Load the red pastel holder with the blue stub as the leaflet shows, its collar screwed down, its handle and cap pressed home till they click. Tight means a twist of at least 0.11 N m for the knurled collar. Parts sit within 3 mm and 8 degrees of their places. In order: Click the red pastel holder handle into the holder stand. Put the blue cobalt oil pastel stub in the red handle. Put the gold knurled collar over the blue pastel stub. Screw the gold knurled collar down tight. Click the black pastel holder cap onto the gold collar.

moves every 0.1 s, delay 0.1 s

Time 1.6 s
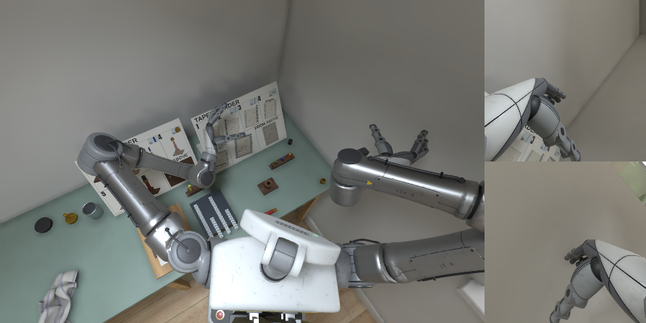C561 R603648356531509595595493469104t509490633i525612635m507613635r489613631e627614277 L490694399582485555555542428104t509510633i525388635m506387635r489387631e393670348

R500478499e499478502 L500478499e500479501
R500478498e499478501 L500478499e500478500
R500479498e499478501 L500478498e501479501
R501479498e499478502 L500479498e501480501
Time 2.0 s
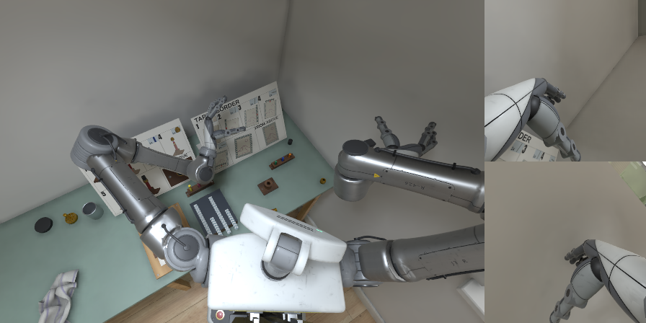C561 R603639356531509595595493469104t509490633i525612635m507613635r489613631e627605277 L490685399582485555555542428104t509510633i525388635m506387635r489387631e393662349

R501477499e499477502 L500477499e500478501
R500476499e499477501 L501476499e500477500
R500477499e499478502 L501477499e501478500
R500478498e499478501 L500477499e500479500
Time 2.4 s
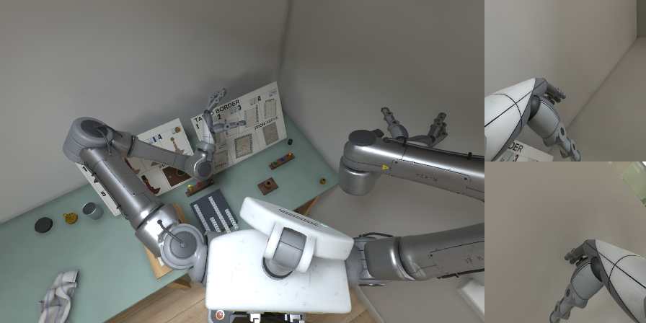C561 R603631356531509595595493469104t509490633i525612635m507613635r489613631e627596277 L490677399582485555555542428104t509510633i525388635m506387635r489387631e393652349

R501477498e499478501 L500477499e500478500
R500477499e499477501 L500477499e500478500
R500478499e499478502 L500477498e501478501
R500479499e499478502 L500478499e501479501
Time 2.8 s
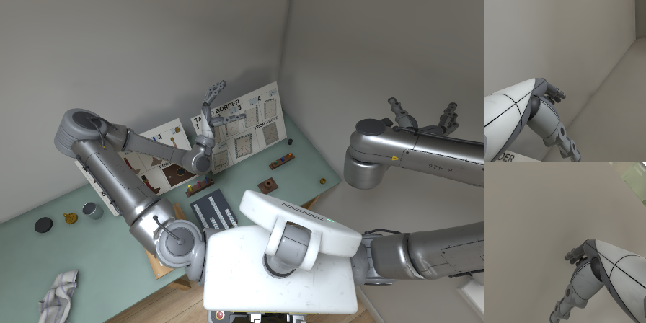C561 R603622356531509595595493469104t509490633i525612635m507613635r489613631e627587277 L490668399582485555555542428104t509510633i525388635m506387635r489387631e393643349

R500479498e499478502 L500479499e501480501
R501479498e499478502 L501479499e501480501
R501478498e499478502 L500478498e501479501
R500477499e499477502 L500477498e500478500
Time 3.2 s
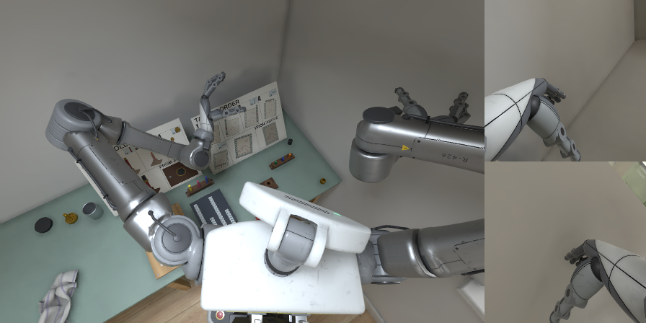C561 R603612356531509595595493469104t509490633i525612635m507613635r489613631e627578277 L490658399582485555555542428104t509510633i525388635m506387635r489387631e393635349

R500477499e499477502 L500477499e500478500
R500479498e498477503 L501479499e501479502
R500483498e497476505 L500483499e502481503
R500488499e497481504 L500487499e502486503
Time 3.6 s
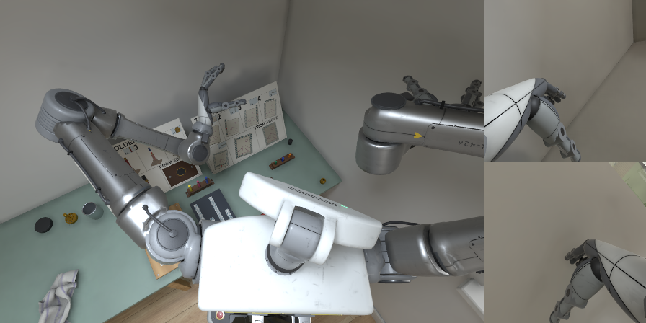C561 R603603356531509595595493469104t509490633i525612635m507613635r489613631e627569277 L490649399582485555555542428104t509510633i525388635m506387635r489387631e394626349

R501492499e498490503 L500491499e501492501
hold
hold
hold
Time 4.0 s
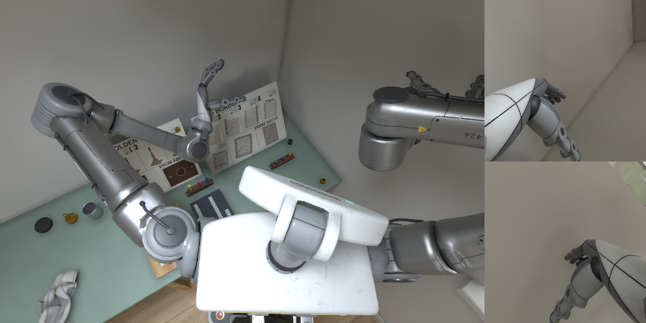C561 R604601356531509595595493469104t509490633i525612635m507613635r489613631e626564278 L490647399582485555555542428104t509510633i525388635m506387635r489387631e394622349

B497503496
B490512483
B479524466
B470535450
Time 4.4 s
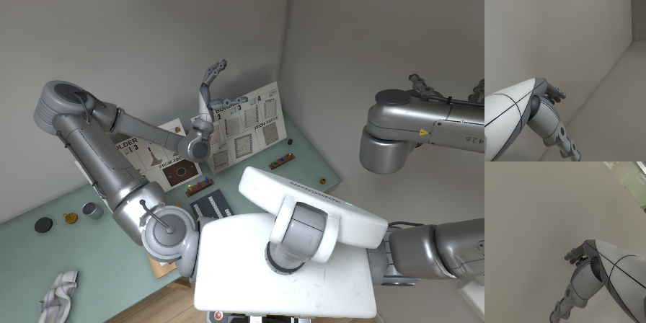C561 R605602352534509593594494466104t509490633i525612635m507613635r489613631e625564274 L492647398584486552553542426104t509510633i525388635m506387635r489387631e394622350

B465542442
B465544440
B468540445
B474531456
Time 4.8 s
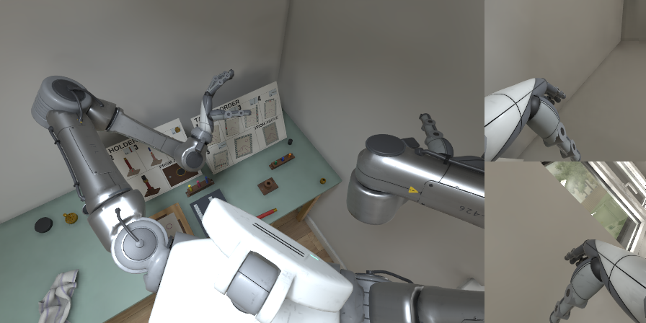C561 R599600321549508587587493452104t509490633i525612635m507613635r489613631e609564245 L496646385591485538541543419104t509510633i525388635m506387635r489387631e392622355

R505502506 B484518473
hold
hold
hold
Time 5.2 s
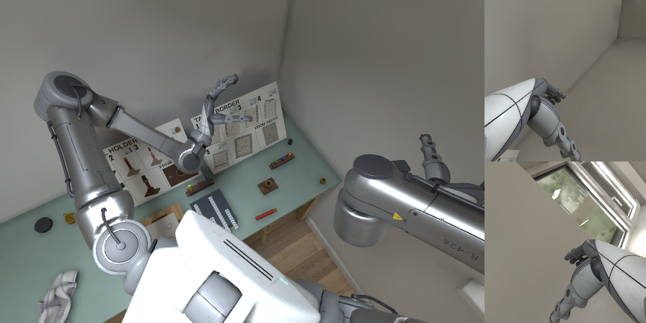C561 R596601312555509583584493446104t509490633i525612635m507613635r489613631e599564231 L498647382594485532535542416104t509510633i525388635m506387635r489387631e393622359

hold
hold
hold
hold
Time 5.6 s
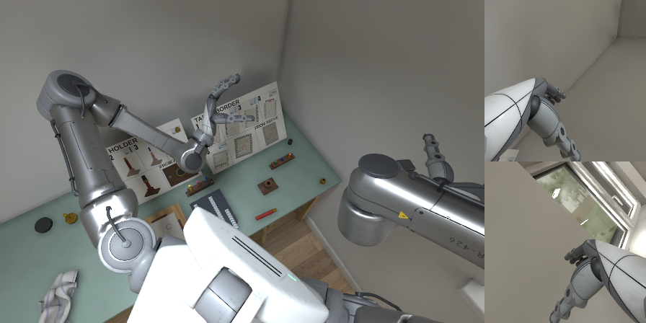C561 R597601312554509583584493446104t509490633i525612635m507613635r489613631e599564230 L498647382594485532535542417104t509510633i525388635m506387635r489387631e393622359

hold
hold
hold
hold
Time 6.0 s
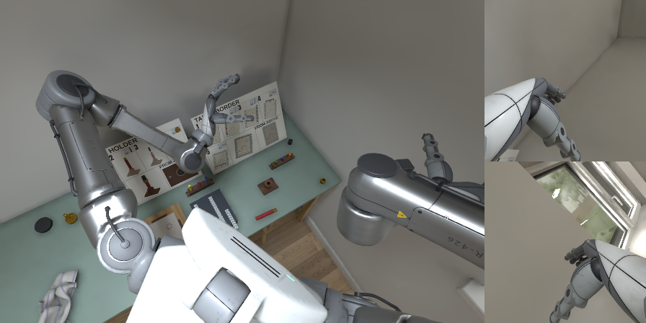C561 R597601312554509583584493446104t509490633i525612635m507613635r489613631e599564231 L498647383594485532535542416104t509510633i525388635m506387635r489387631e393622359

Ri499500500m500495500r500499500
Ri496500500m499469495r499481501
Ri493500500m499443473r499449488
Ri493500499m500444454r500434456
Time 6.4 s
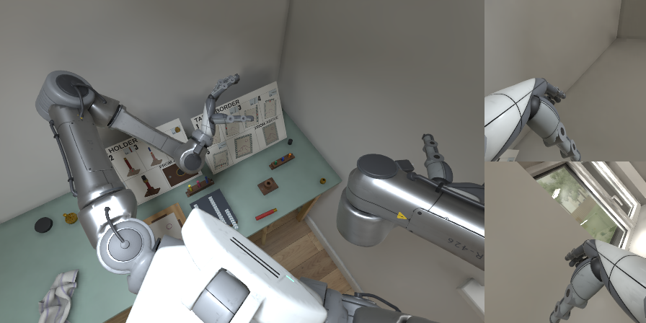C561 R597601312554509583584493446097t509490633i522612635m506593633r488602632e599564231 L498647382594485532535542417104t509510633i525388635m506387635r489387631e393622359

Rm501467452r501452446
Rm501489475r502481457
Rm501497492
Rm500499496r501499493
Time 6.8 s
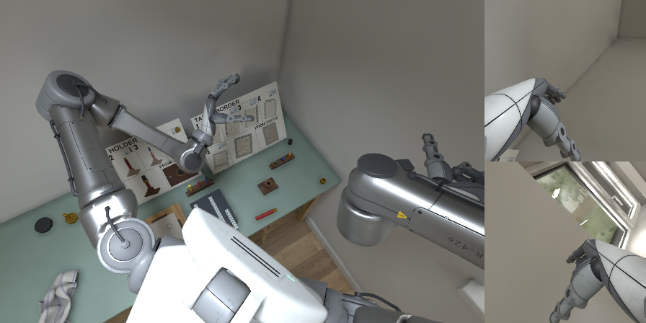C561 R597601312554509583584493446072t509490633i517608636m507548584r489543580e599564231 L498647382594485532535542416104t509510633i525388635m506387635r489387631e393622359

Rt500503501i499501500r500501495
Rt501507501i499498500
Rt502510501i500494500
Rt502511500i500491500
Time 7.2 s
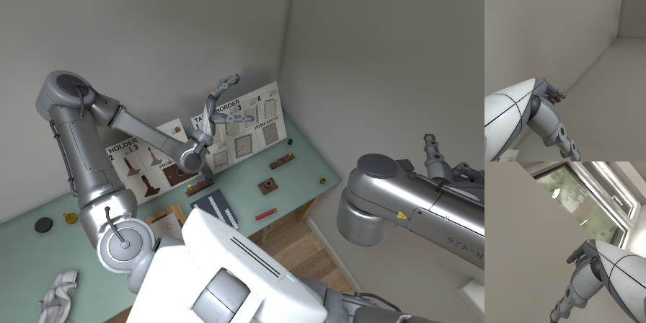C561 R597601312554509583584493446066t509495634i516606636m507547581r489544571e599564231 L498647382594485532535542416104t509510633i525388635m506387635r489387631e393622359

Rt501509500i500490500
Rt502509498i500490497
Rt502509494i500490493
Rt502510491i500490490
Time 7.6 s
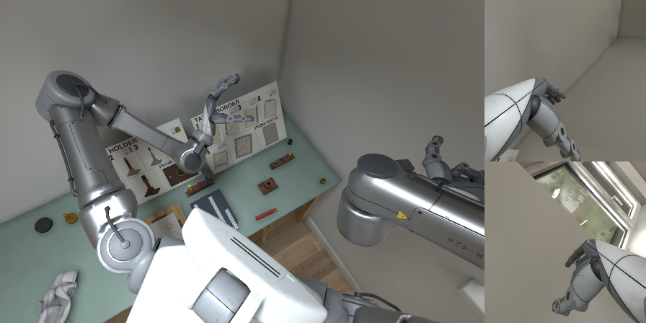C561 R597601312554509583584493446049t511506634i516595635m507547581r489544571e599564231 L498647382594485532535542417104t509510633i525388635m506387635r489387631e393622359

Rt502510490i500491491
R500499498t502510493i500491494
R500499497t502510497i501490498
Rt501507499i501491499
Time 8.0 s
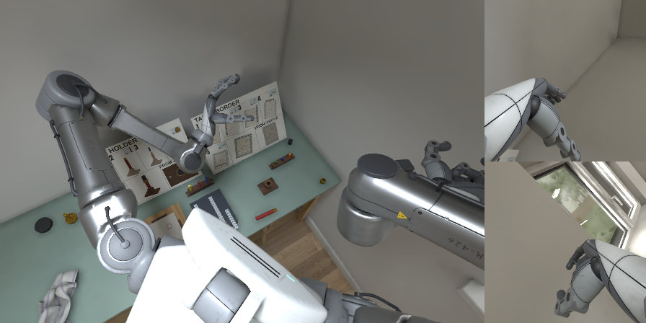C561 R597601312554509583584493446027t515520623i517580624m507547581r489544571e599564230 L498647382594485532535542416104t509510633i525388635m506387635r489387631e393622359

Ri501495500
Rt500503500i500497500
Rt500503500
Rt499499499i500496499
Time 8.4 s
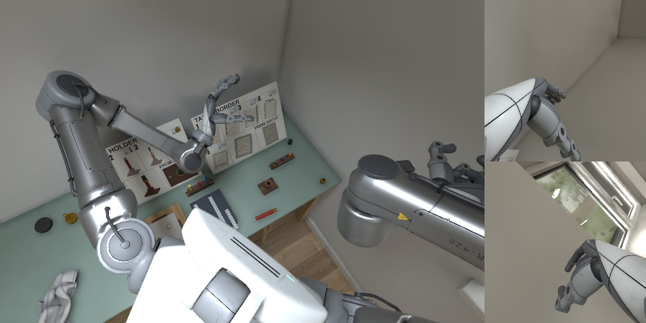C561 R597601311554509583584493446018t516526622i517573624m507546580r489544571e599564230 L498647382594485532535542417104t509510633i525388635m506387635r489387631e393622359

Rt500501500i500499500
R501501499501500502500t500502500
R504504501502499504500i500501500e503502499
R508508503503499507500e506504497
R512511505504498510500e509506496
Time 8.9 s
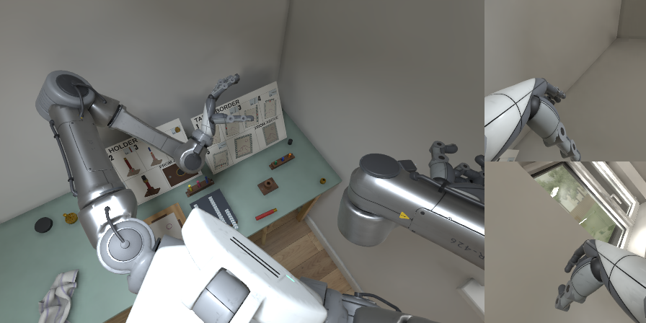C561 R597601312554509584584495446016t516528622i518572624m507546580r489544571e600565230 L498647382594485532535542417104t509510633i525388635m506387635r489387631e393622359

R515515507505497514500e513509493
R518520510506497517500e516511493
R519525511508497520500e519514493
R520529513510497524500e521517492
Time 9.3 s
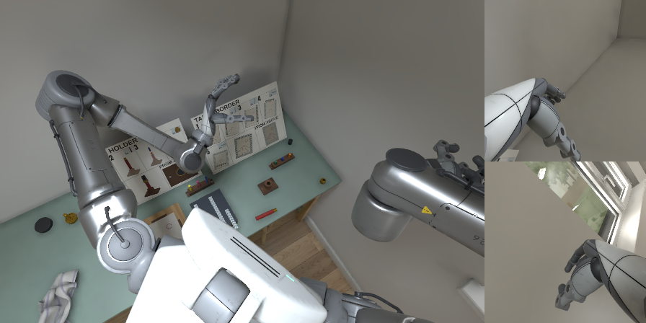C561 R603608316549513586585515449015t516529622i518573623m507546580r489544571e605568227 L498647382594485532535542416104t509510633i525388635m506387635r489387631e393622359

R520534514512497528500e523520490
R519538516513497531500e526523490
R517542517514498535500e528527491
R514545519516499538500e529530492
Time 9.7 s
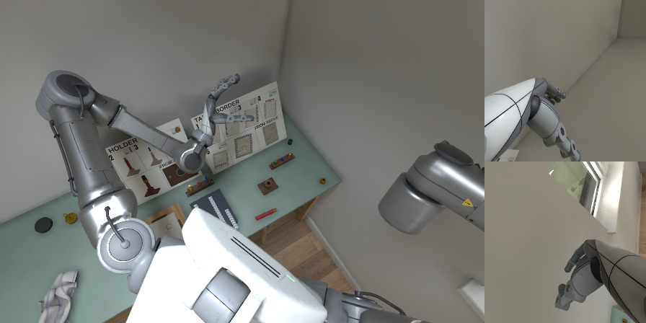C561 R610620322542515590576548457015t516529622i518573623m507546580r489544571e614576224 L498647382594485532535542416104t509510633i525388635m506387635r489387631e393622359

R509548520517500541500e530534493
R504550522518501544500e531538495
R499551523518503548500e531542498
R494551524518504550500e531545500
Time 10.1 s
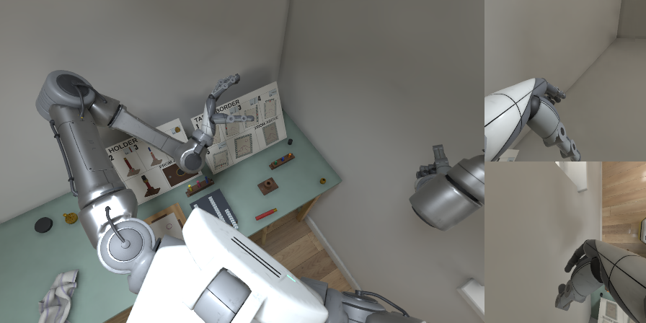C561 R615642332532514594530592476015t516529622i518573623m507546580r489544571e626589221 L498647382594485532535542416104t509510633i525388635m506387635r489387631e393622359

R488550524518505552500
R483548524517506553500
R479546523516507555500
R475545522514507556500e523552514
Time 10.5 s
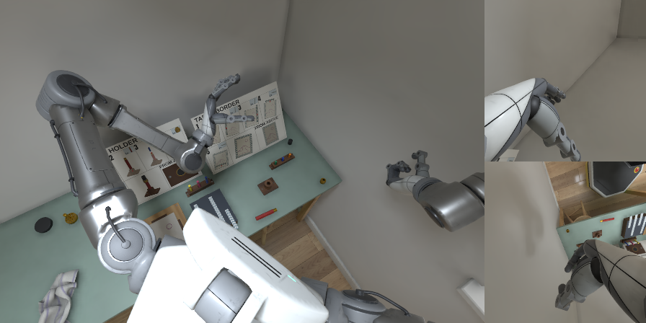C561 R611662342530513594459591501015t516529622i518573623m507546580r489544571e638607222 L499647382594485532535542416104t509510633i525388635m506387635r489387631e393622359

R471543520512507556500e521554519
R467540518511507556500e518555523
R467539515509508555500e515553526
R464537511507507554500e511550531
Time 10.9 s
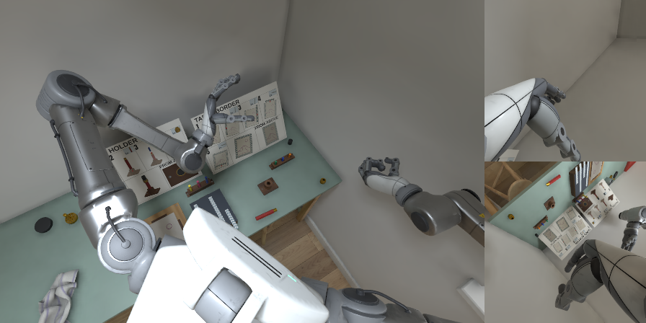C561 R602680351528521594408533520015t516529622i518573623m507546580r489544571e646627229 L499647382594485532535542417104t509510633i525388635m506387635r489387631e393622359

R465535507505506551500e507547533
R465534502504505549500e504544535
R467533498503504547500e500542538
R469530494503504544500e498539537
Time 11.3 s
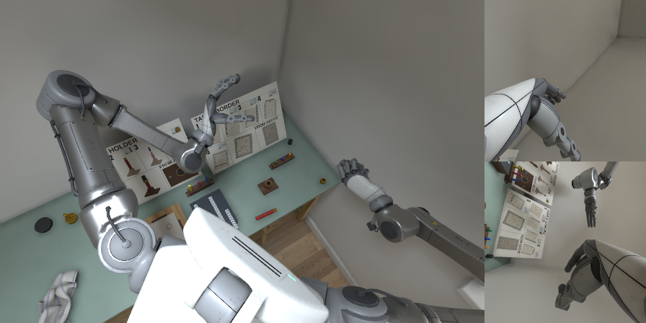C561 R588696354517533593413462530015t516529622i518573623m507546580r489544571e649646241 L499647382594485532535542417104t509510633i525388635m506387635r489387631e393622359

R472529490502503540500e495536537
R475527486501502537500e492531539
R478525483501502533500e491528537
R481521480501502530500e489525536
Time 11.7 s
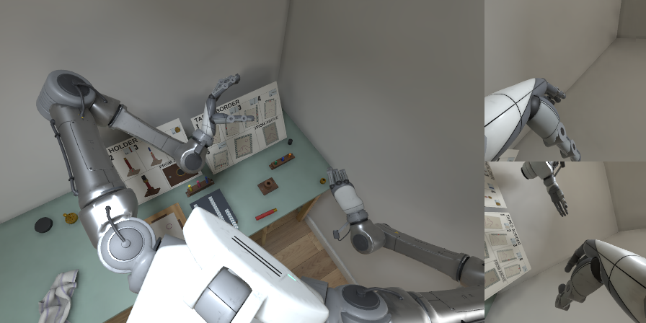C561 R576708351500536593451419532015t516529622i518573623m507546580r489544571e647660256 L499647382594485532535542417104t509510633i525388635m506387635r489387631e393622359

R484518479501501527500e488521535
R487516478501500524500e488518532
R490513478502500520500e488515531
R493510479502499518500e488513527
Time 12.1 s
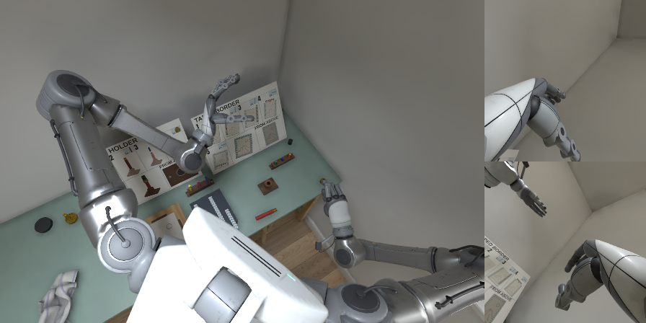C561 R569716342486533593486406531015t516529622i518573623m507546580r489544571e643668269 L498647382594485532535542417104t509510633i525388635m506387635r489387631e393622359

R495507481502499515500e488510526
R497506482502499513500e489508523
R499504484502499511500e490506521
R500502486501499509500e492504516
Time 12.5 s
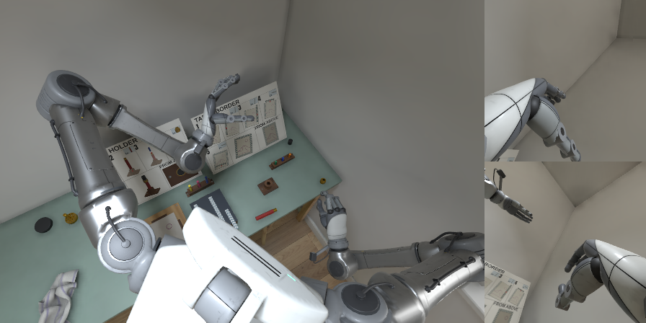C561 R567719334478526594508405529015t516529622i518573623m507546580r489544571e638673279 L498647382594485532535542417104t509510633i525388635m506387635r489387631e393622359

R500501489501499506500e493504512
R500500492501500504500e495503508
R500500494501500503500e496502507
hold
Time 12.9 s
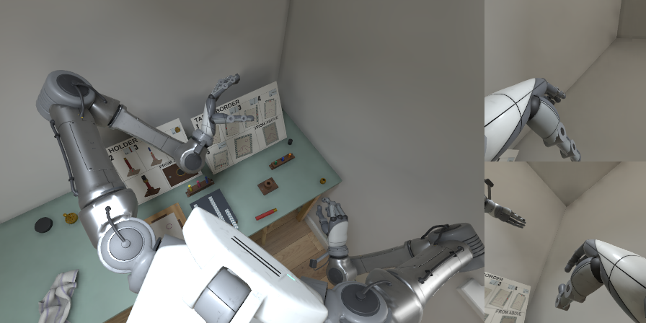C561 R567720330474523594517405528015t516529622i518573623m507546580r489544571e635674284 L498647382594485532535542417104t509510633i525388635m506387635r489387631e393622359

hold
hold
hold
hold
R498501501500501499500
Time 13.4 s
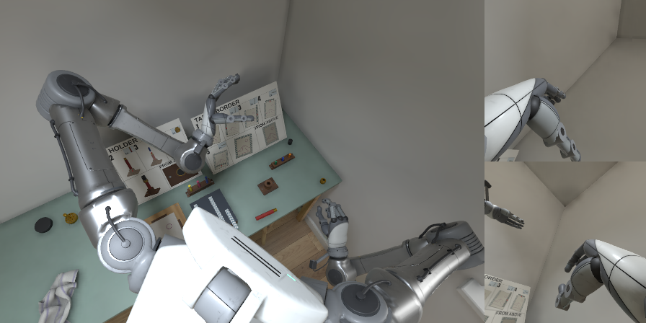C561 R567720329474522594519406527015t516529622i518573623m507546580r489544571e635675285 L498647382594485532535542417104t509510633i525388635m506387635r489387631e393622359

R495504504498503498500
R491508509496507497500e496513498
R487513514493510495500e494521495
R483518518489513494500e491527494
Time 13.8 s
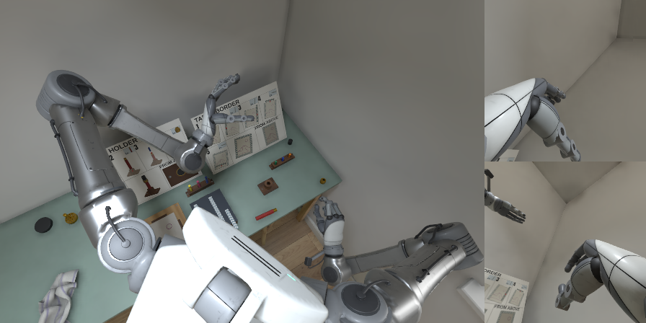C561 R565723332481526595517406530015t516529622i518573623m507546580r489544571e634677285 L498647382594485532535542416104t509510633i525388635m506387635r489387631e393622359

R479523520485515493500e488533493
R476526520480515492500e484539489
R474529518476514491500e482543485
R472530516472512492500e478546480
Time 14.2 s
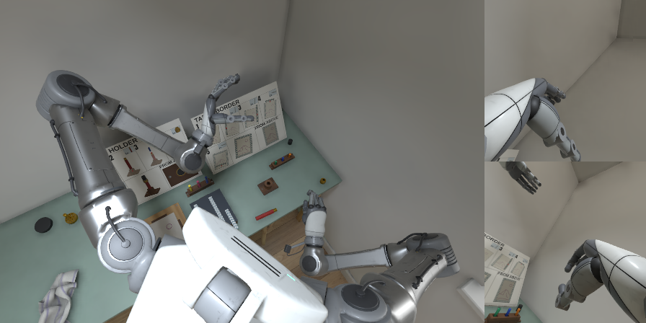C561 R557734341504548587515413547015t516529622i518573623m507546580r489544571e629691282 L498647382594485532535542416104t509510633i525388635m506387635r489387631e393622359

R471531512469508494500e474547475
R470530507467504496500e471547470
R470527503466499499500e468547466
R471522499468494502500e466544461
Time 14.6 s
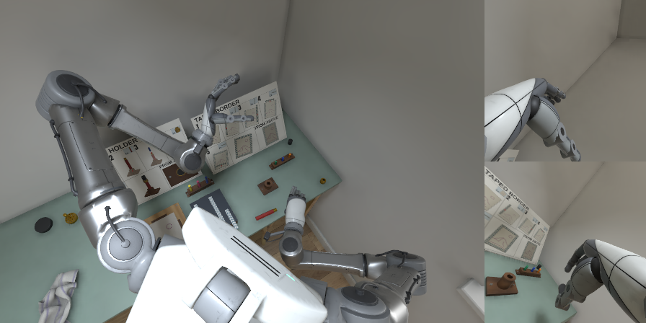C561 R548746344517576562515436575015t516529622i518573623m507546580r489544571e618710273 L498647382594485532535542416104t509510633i525388635m506387635r489387631e393622359

R473516497472489506500e465540457
R478510495477486509500e464535455
R484504495483486512500e463531454
R491499495489486513500e463526454
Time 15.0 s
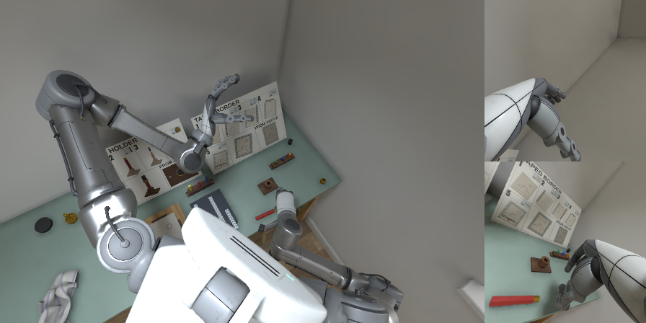C561 R535755342504597524505476597015t516529622i518573623m507546580r489544571e604727256 L498647382594485532535542416104t509510633i525388635m506387635r489387631e393622359

R497496495495487513500e464521455
R503495495499489512500e466516458
R508494495502492510500e468512463
R511493495505494508500e472508468
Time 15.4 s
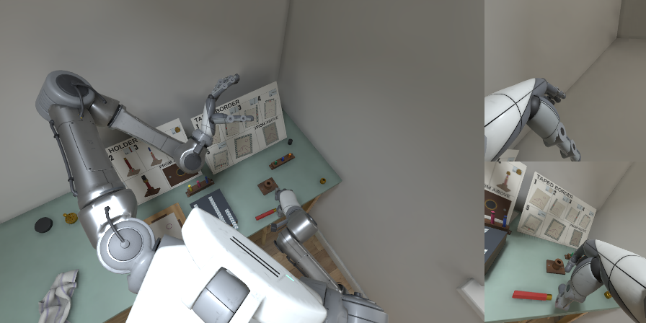C561 R534754340484597515491483598015t516529622i518573623m507546580r489544571e590736238 L498647382594485532535542416104t509510633i525388635m506387635r489387631e393622359

R512494496505497506500e477505473
R511495496505498504500e482503480
R508496497503499503500e487502487
R505498498502500501500e493502494
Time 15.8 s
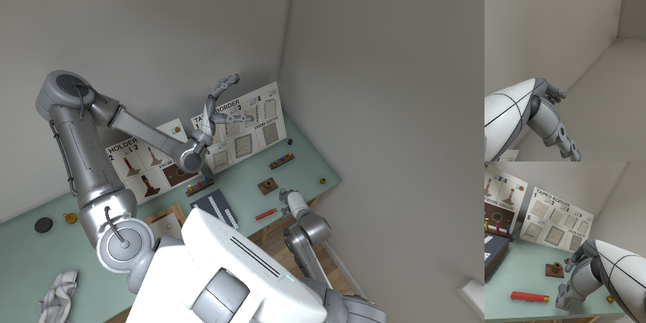C561 R538752339475595520487476596015t516529622i518573623m507546580r489544571e580738227 L498647382594485532535542416104t509510633i525388635m506387635r489387631e393622359

Re497501499
hold
hold
R501503500499499501500 L500504498499500501500
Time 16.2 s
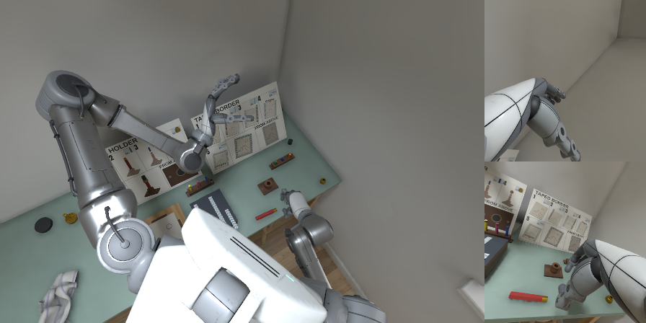C561 R539752339475594521488475596015t516529622i518573623m507546580r489544571e578738225 L498647382594485532535542416104t509510633i525388635m506387635r489387631e393622359

R501506501498498501500 L500509497
R502510504497496501500 L500517497498499502500
R502512506495494502500 L500525496496498504500
R503515508493492503500 L499534495494498506500
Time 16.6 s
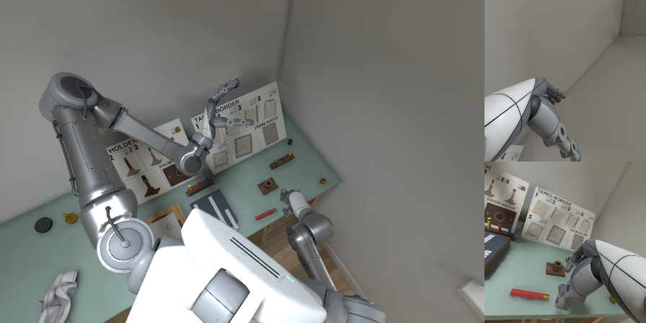C561 R539755340473595517484479596015t516529622i518573623m507546580r489544571e581738227 L498652382594488533535541416104t509510633i525388635m506387635r489387631e393624360

R504517508492490504500 L499540494492498507500e509516507
R504519509491489504500 L499545494491498507500
R503519509490489504500 L499549493491497508500
R502517508491490504500 L498551494490497509500
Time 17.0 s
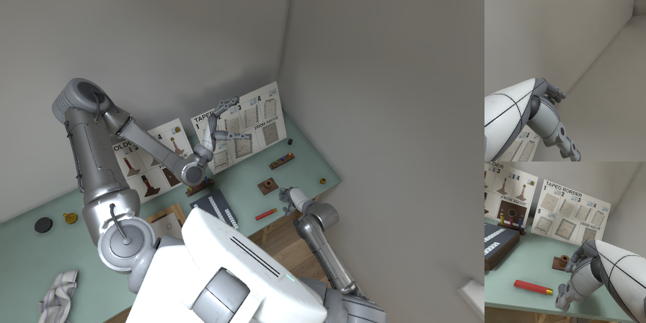C561 R540763344467594501471489595015t516529622i518573623m507546580r489544571e592734237 L498670380593501537534534412104t509510633i525388635m506387635r489387631e396631362

R501516506492491503500 L498551493489497510500e510522506
R499514503493492503500e509496516 L499550493489497510500e512521506
R499513501495494502500e507495517 L499550493490497510500e512523506
R498510500497496501500e504495511 L499550493490497510500e511523505
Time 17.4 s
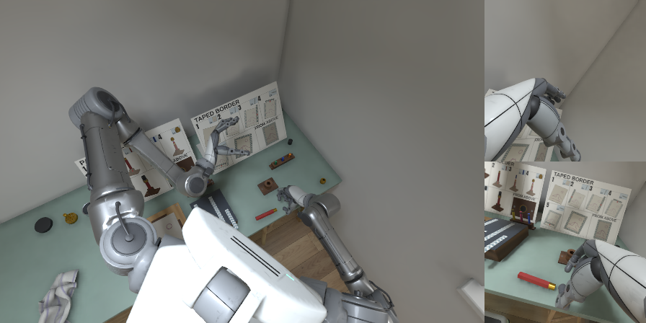C561 R540769345463592486460498592015t516529622i518573623m507546580r489544571e599731247 L497692378590518539534525410104t509510633i525388635m506387635r489387631e400642365

R498508499498498501500 L499551493489497510500e513523504
L499550494489497510500
R499501498500500500500 L499550494489497510500
L499550494489496510500
